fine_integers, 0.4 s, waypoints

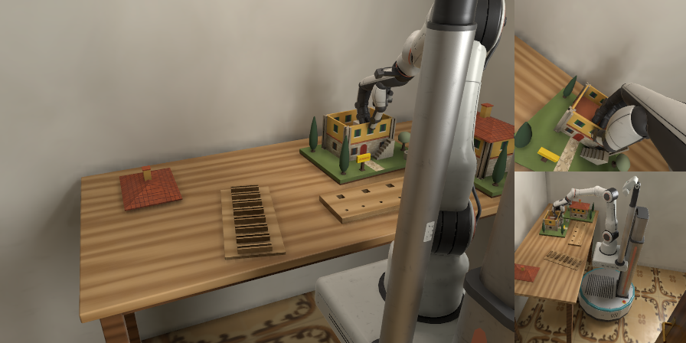R 600 -206 140, 8 2 -100, 100 5 8, 9, tips 21 51 176, 34 82 179, 9 82 178, -14 57 85, -31 57 77. Base. Camera -460 531 621, 84 -29 -46, -34 -94 -3
59969,-20631,13952,21364,22396,1064,948,2092,5107,17644,3365,8218,17853,948,8151,17763,-1411,5719,8545,-3117,5659,7725,0,0,0

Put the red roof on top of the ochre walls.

59944,-20612,14127,21363,22395,1063,953,2102,5095,17650,3342,8199,17852,947,8176,17762,-1409,5680,9306,-2965,5577,8385,6,3,0
